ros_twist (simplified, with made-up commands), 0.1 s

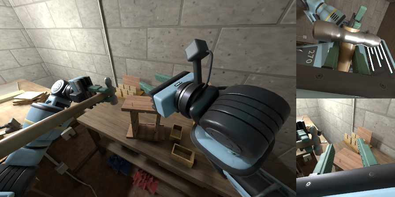R 468 -35 1207, 87 47 -12, 49 -84 23, 46. L 487 110 1154, -42 -90 12, 7 10 99, 25. Base. Head -4 35. Camera 202 -7 1330, 82 -6 -57, -7 -100 0

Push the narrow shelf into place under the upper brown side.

right_twist: {linear: {x: -0.025, y: 0.031, z: -0.082}, angular: {x: -0.19, y: 0.09, z: 0.67}}
right_gripper: {position: 0.046}
left_twist: {linear: {x: 0.000, y: 0.000, z: 0.000}, angular: {x: 0.00, y: 0.00, z: 0.00}}
left_gripper: {position: 0.000}
cmd_vel: {linear: {x: 0.000, y: 0.000}, angular: {z: 0.00}}
head: {pan: 0.00, tilt: 0.00}
